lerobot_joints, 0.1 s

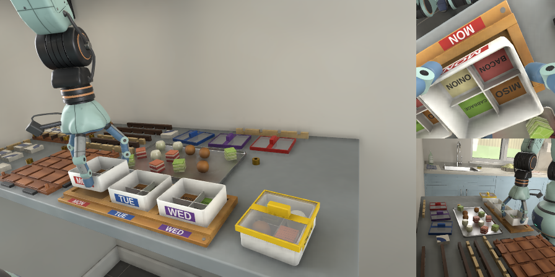R joints -34 13 136 -11 26 -3, 259 183 916, -1 -1 -100, 70 72 -1, 94, tips 0 -58 147, 47 25 147, -47 26 147. Torso joints 279. Base. Camera 63 -368 1146, 66 67 -34, 68 -73 -11
{"j1.pos": -33.8, "j2.pos": 13.1, "j3.pos": 135.7, "j4.pos": -10.7, "j5.pos": 26.0, "j6.pos": -2.5, "grip.pos": 66, "thumb_x.pos": 0.0, "thumb_y.pos": -57.7, "thumb_z.pos": 146.8, "index_x.pos": 46.6, "index_y.pos": 25.5, "index_z.pos": 146.6, "middle_x.pos": -47.0, "middle_y.pos": 26.1, "middle_z.pos": 146.5, "t1.pos": 279.3, "forward.pos": 0.0, "left.pos": 0.0, "turn_left.pos": 0.0}

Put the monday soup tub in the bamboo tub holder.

{"j1.pos": -33.7, "j2.pos": 13.3, "j3.pos": 135.8, "j4.pos": -10.2, "j5.pos": 25.5, "j6.pos": -3.1, "grip.pos": 55, "thumb_x.pos": 0.0, "thumb_y.pos": -51.6, "thumb_z.pos": 147.0, "index_x.pos": 43.2, "index_y.pos": 22.3, "index_z.pos": 146.6, "middle_x.pos": -42.0, "middle_y.pos": 20.7, "middle_z.pos": 146.5, "t1.pos": 279.4, "forward.pos": -0.1, "left.pos": 0.0, "turn_left.pos": 0.0}
